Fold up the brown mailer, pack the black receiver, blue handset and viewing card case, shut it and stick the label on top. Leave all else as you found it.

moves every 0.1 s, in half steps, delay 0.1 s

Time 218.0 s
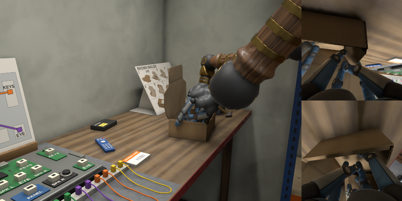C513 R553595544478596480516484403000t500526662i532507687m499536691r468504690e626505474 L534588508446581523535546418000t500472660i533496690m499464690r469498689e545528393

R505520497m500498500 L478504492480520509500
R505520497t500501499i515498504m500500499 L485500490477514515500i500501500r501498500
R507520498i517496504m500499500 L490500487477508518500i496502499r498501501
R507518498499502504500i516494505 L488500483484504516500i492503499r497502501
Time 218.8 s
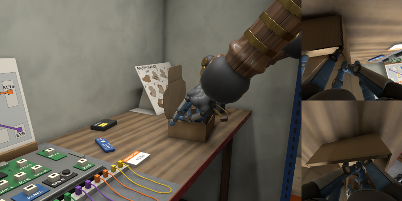C513 R553596545477595479515482403000t500526662i523515687m499537691r468504690e627504477 L529588504441579517517533407000t500472659i543487691m499464690r468496690e539525393

Rt500501499i525486505m500495499 L495502493i480510496
Rt500502498i527485505 Li478511496
Rt500505496i529484505 Lt500499499i477512495m500502499
Ri530483505 Lt500498499i476513495
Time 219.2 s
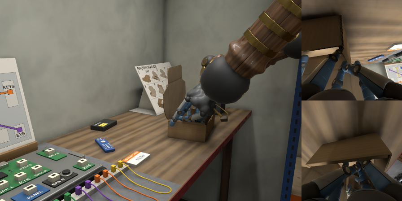C513 R553596545477595479515482403000t500527661i523514687m499535690r468504690e627504476 L529588504441579517517532407000t500472659i542487691m499464690r468496690e539525393

Rt500502498i531482505 L495500496496498502500t500498498i478514495m500501500
R506516499t500502498i532480505 L497492510491488498500i477514495
R507518501i533479505m500496499 L501482524487480494500t500498497i476515494m500504499
R509520502i534480505 L509474520480492499500t500500499i476516494m500502499
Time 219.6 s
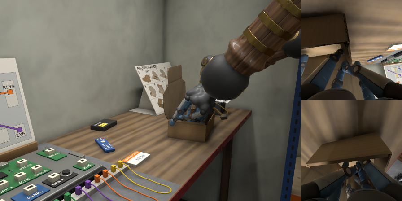C513 R553596545477595479515482403000t500527661i524513688m499536690r468504690e627503477 L529587506442581511522529407000t500471659i536492690m499462691r468496690e540524396

R509522502i534479505m500497499 L514470509475510505500i480513494
R507524501t500502498i533474504 L513478500478524505500t500501501i486510495e488474524
R507524501i535472504 L510488498483530501500t500499500i489508496m500503500e479484503
Ri539471505m500499500 L507496498488532498500i491506497e478492489
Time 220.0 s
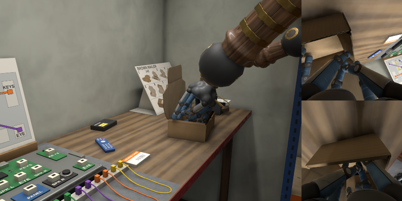C513 R553597545477595478515481403000t500528660i524514686m499536690r468504690e627502478 L532582508441580505512515402000t500472659i518499686m499464690r468496690e540517406

Rt500501498i542474506 L507500498491534495500i494505498
Rt500501499i542472506 L507504498491534492500i500504500m500502500
Rt500500499i542471505 L507508501492532488500i505504501
Ri543470505m500497499 L507514501496530483500i509504503m500503499
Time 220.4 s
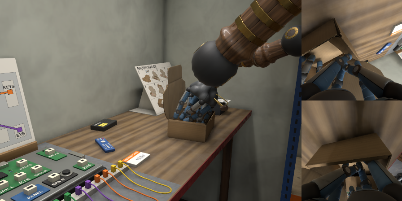C513 R553596545477595478515481403000t500527661i525513686m499537690r468504690e627502479 L534582508447583514487509401000t500472659i510499683m499463691r468496690e535516402

Ri543468505 L507522501497528479500t500499499i512502505m500505499
Rt500502499i544468505m500498500 L507530501496522473500i514502505m500504499
Ri544467504m500498500 L506534502496516468500i515502505m500502500
Ri544466503 L504530501494512466500i514501504m500503499
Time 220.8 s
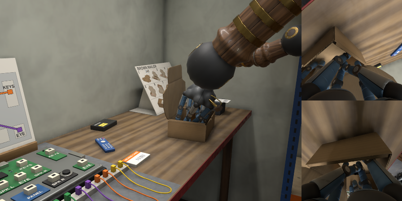C513 R553596545477595478515481403000t500527661i526512687m499536690r468504690e627502479 L536587509465591520470510405000t500472659i517498685m499464690r468496690e531517395

Rt500501499i545465503m500496499 L503526500491510467500i515501504e490492497
Rt500501499i547464502 L501524498485510472500i517502504e490480521
Ri547463501 L501520498477508478500t500500499i515503503m500501500
Ri548462501 L503514500470506486500i512504503r500502500
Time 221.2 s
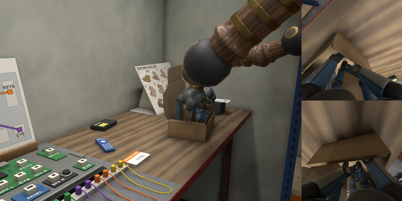C513 R553596545477595478515481403000t500527661i526511688m499535690r468504690e627501479 L537593509487598514465508407000t500472659i530494689m499464690r468494690e530515396

Ri549461501 L503512500464504493500i510505503r500503500
Ri547460500 L503510500463502498500t500499499i510505502r500504500
Ri550460500 L504508498464502499500i506506501m500503500r500505500
Rt500501499i551460501 L501504490477502499500t500498499i502507500
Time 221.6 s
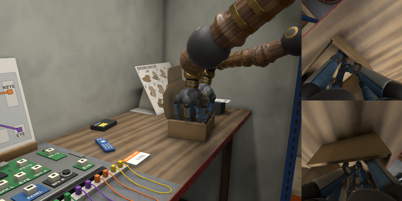C513 R553596545477595478515481403000t500527661i527511687m499535690r468504690e627501479 L537595509492599489463487408000t500472659i538493691m499463690r468493690e533507412

L497500482490500499500i498507500m500505499r501506500
Ri551460501 L491502474494498501500t500498499i498507499m501504499r502507499
Rt500503497 L491500474t500499499i505509500m500507498r503509499
Ri550460500 L493500481495500503500i504511500
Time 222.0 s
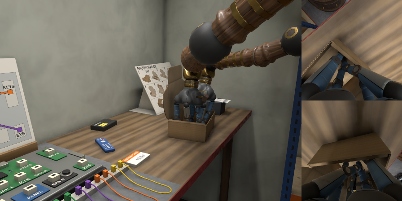C513 R553596546477595478515481403000t500527661i528510688m499535690r468504690e627502479 L537595506493598483462482409000t500472660i535490690m499463691r465490690e535505416

Rt500503497i549460500m500498500 Li504512501m500505499r504511500
Rt500502498 Lt500499499i505513501m500502499r504512500
Rm500497499 Li504514501
Ri547461500 Li504515501m500501500r504513499
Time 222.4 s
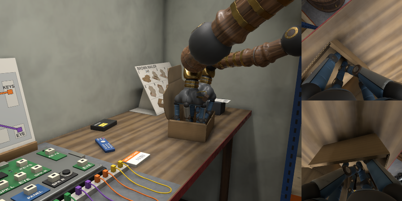C513 R553595546478595478515481403000t500527660i529508688m499537691r468504690e627502479 L537594506492598482462481409000t500471659i537489689m499464690r467490689e535505416

Rt500502498i547462499 Lt500499499i501515501m500499500r504514499
Rm500499500 L496502492t500497497i500516501m500501500r504515499
R508528499i543463500m500499500 L502502504498498499500i499517501m500501500r504516499
R508526499 L507502514501498498500t500498498i501518501m500502500r504517499
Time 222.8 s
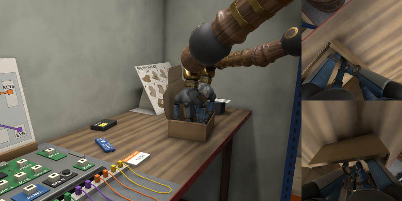C513 R553596546478595478515481403000t500528660i530507688m499536690r468504690e627502478 L537595506492598483463481409000t500470658i537491690m499463690r467492689e535505416

Ri543463500 L505500509514498502500i498516500m500502500r505516499
Ri541464501 L503496500527498502500t500499498i497512499m500503499r505512499
Ri539464501 L498494493534498503500i498509499m500503499r503508499e464538418
Ri537464501 L497494495535496505500t500499499i497508499m500502499r502507499
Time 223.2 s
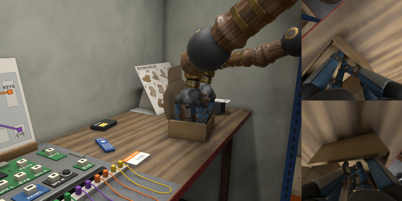C513 R553595545478595478515481403000t500528660i531505688m499537690r468504690e627502478 L538594508493600497464495407000t500471658i537503691m499463690r470503689e533508410

Ri537465500 L497490497529494512500t500501501i494506498m500505499
L500484500526492519500t500500501i492503498m500503500
Rt500502498i540466500m500497500 L500478500518490528500i492500498r499501500
L500474500510488532500t500500499i494498499m500501500r498499501
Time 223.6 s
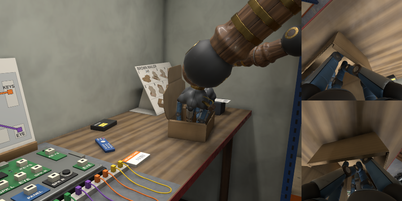C513 R553595545478595478515481403000t500528660i529505689m499537690r468504690e627502478 L537591509482597519468512406000t500472659i533507690m499464690r472505689e530516395

Rm500495499 L497472500506486534500t500500499i496497499r497499501
Ri542466500m500496499 L496470499503486534500i497497499r497501501
Ri541466500 L496474499501480530500i498497499r497500501
Rt500502498m500496499 L496480499501472524500i500497500r497499501
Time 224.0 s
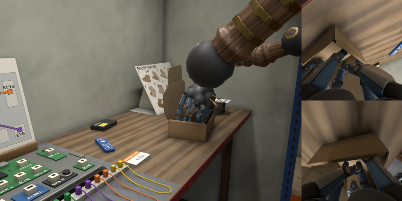C513 R553595545478595478515481403000t500528660i529504689m499536691r468504690e627502478 L535584509457588520475509404000t500472659i529501689m499463690r469503690e531517396

Rm500496499 L494486498502466517500i499496500r497498500
Ri541467500 L494492498504466514500i499496500r499497500
Ri540467501 L493500496507466511500t500499499i500497500r500496500e524498531
Ri540467501m500497499 L493504496508466506500i501499500m500502500r501496500
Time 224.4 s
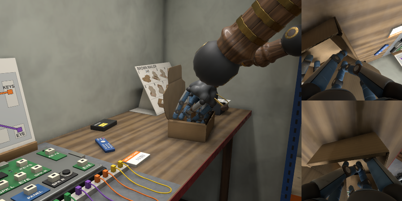C513 R553595545478595478515481403000t500528660i530504688m499536690r468504690e627502478 L533582508443582509499510401000t500472659i529494689m499463690r467499690e536516403

Ri541467501 L491506498512468502500i502501501
Ri538467501m500498500 L491510498515470497500m500503499
Ri537467501m500499500 L491514495522480492500i501503501m500505499
Ri535467501m500499500 L491518495529490490500i502503500
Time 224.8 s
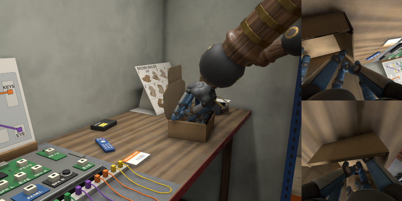C513 R553595545478595478515481403000t500528660i530505689m499537690r468504690e627502478 L531583507443582504523521405000t500472659i531492690m499464690r468496690e541518406

Rm500497499 L492520494532498487500t500498499i499503499m500503500
L495522493532502487500t500499499i499503499e493538424
Ri538468501m500498500 L500526497525502492500t500499499i502503501m500504499e499528442
Rm500499500 L502530501515502494500i502504501
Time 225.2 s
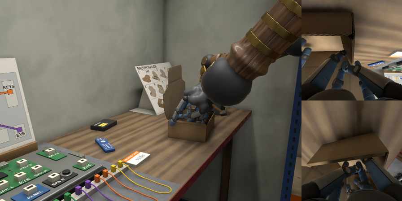C513 R553595545478595478514481403000t500528660i528504689m499536690r468504690e627502478 L530587506450584522528540413000t500472659i530493689m499462691r468496690e540526391

Ri539468500 L503530503t500499499i503504501
Ri539469501m500496499 L503530503m500504499
Ri540469501m500497499 L502534501t500501501m500504499
Ri539470501 L500540500m500503499
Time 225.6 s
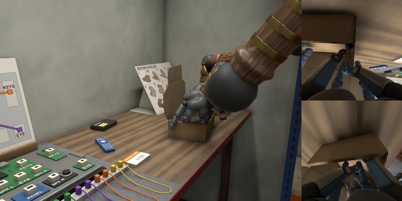C513 R553595545478595479515482403000t500528660i529503688m499536690r468504690e627502479 L530591506452583526528543415000t500467655i533496690m499461691r468496690e541528387

Ri538471501m500499500 L500544500m500506499
Ri537473502 L500546500t500506505i499499500
Ri538474502 L500542503t500509508i499498500m500508498
Ri536475502 L500540503t500511510m500509498
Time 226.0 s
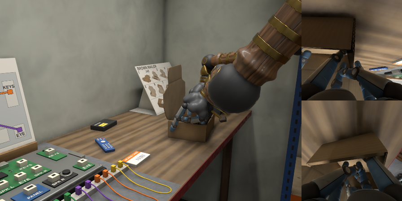C513 R553595545478595479515482403000t500528660i530500688m499537690r468504690e627501479 L530593506452584527529543415000t500462648i533496690m499455691r468496690e542529387

Ri534476502m500497499 Lt500513512
Ri532477502 Lt500515514m500510498
Ri532478502 L500536503t500516516
Rt500502499i531479502m500498500 L499526502
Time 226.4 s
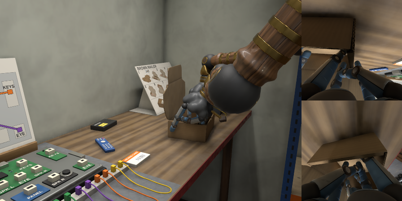C513 R554595545478595480515483403000t500528660i529500689m499536690r468504690e627502479 L530593506453584527529543415000t500461646i533495690m499458690r468496690e542529386

Ri532480502 L498512499499502504500t500516516m500505500
Rt500501499i532480503 L498500496499502504500
Rt500502499i531481503 L496494492495502506500t500514514m500507498
Ri530480504m500496499 L495492488490504512500t500509510m500504499e490486512
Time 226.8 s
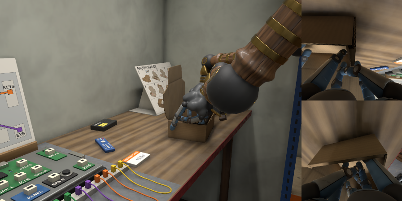C513 R554595546478595479514482403000t500529660i528503688m499537691r468504690e627502479 L530591506452584526528542414000t500467652i533495690m499459691r468496690e541529386

Ri529480504 L495494488485506518500t500509509i500501500m500503499e488480524
Rt500499500i529481504 L495498491479508522500t500509509i498501499m500500501
Rt500500499i532482503m500498500 L494498492479508519500t500501501i497501499m500502500
Ri533482503 L495500488487504513500t500498499
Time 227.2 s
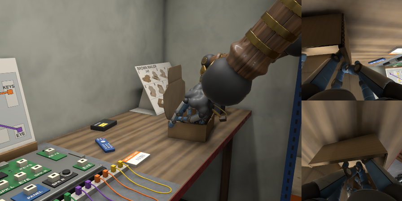C513 R554595546478595480515482403000t500528660i528503689m499537690r468504690e627502478 L528589504443580518519535408000t500471657i537493690m499462690r468496690e539526391

Rt500500499i534482503m500497500 L493502484t500498497i493503498
Rt500501499i533482504m500495499 L493502486t500497496i492504498m500503499
Rt500502499i534483503 Lt500499498m500505499
Rt500502499m500497499 Lt500500501i493507499m499507499
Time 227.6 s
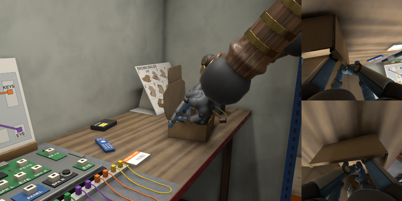C513 R554595546478595479515482403000t500527661i529503689m499536691r468504690e627502478 L528589502441579517517532407000t500469654i539490690m500461690r468496690e539525391

Rt500501499i534484503m500497499 Lt500506507i492508499m499509499
Ri533484504 Lt500507507i491508499m498508499
Ri532484504 Lt500502502i489508498m498506499
Ri529485504m500498500 Li486509497m498509498
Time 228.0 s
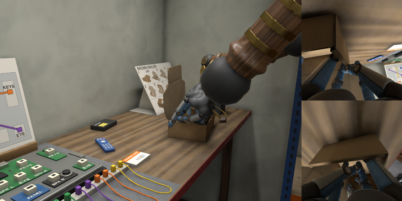C513 R554595546478595480515483403000t500528660i529503688m499536690r468504690e627502478 L528588502440578517517533407000t500470656i539492691m500462691r468496690e539525391

L495508493t500502502i484509497m498510498
Ri532485504 L495512493i483510496m498511497
Ri534486504m500496499 L495518493t500502502i483510496
L494526495t500503503i482511495m498512497
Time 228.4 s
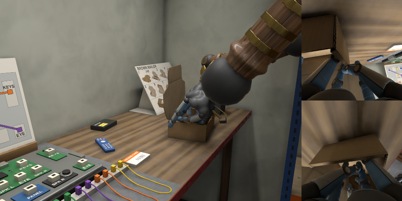C513 R554595546478595480515483403000t500527660i528504689m499537691r468504690e627502478 L528589502440578518517533407000t500469655i537492691m500463691r468496690e539525391

Ri535486503 L494532495t500503504m498510497
Ri536487504 L494536495t500505506i482512495
Ri534488504 L494534495t500503504i482512495
Ri532488504 Lt500503503i482513495m498516496
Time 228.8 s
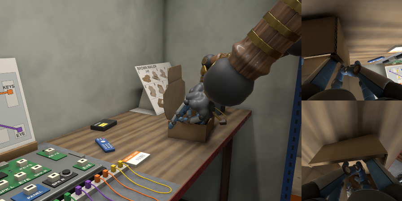C513 R554595546478595480515483403000t500527660i529503688m499536690r468504690e627502478 L528590503441578519517535408000t500466652i534492690m499462690r468496690e540526390

Ri532489504 L495522496t500503503i482514495m499518495
Ri531489504 L497514500t500501502
L497506503t500502502i482514495m499518495
Ri530489504 L499500504t500503499i482514495m499518495
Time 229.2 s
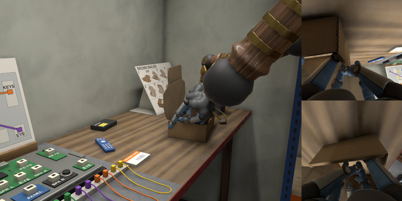C513 R554595546478595480515483403000t500527660i529504688m499536690r468504690e627502478 L528590503441579519517534408000t500467653i532494690m499465689r468496690e540526391

L499490507t500503499m500506498
Rt500500499i529489504 L502486510496500502500t500503500m500501499
Ri528489504 L504490508505498494500t500498501i483508495m500494500e495494503
Rt500501499i527489505 L503494503514494486500t500504503i485506495m500496500
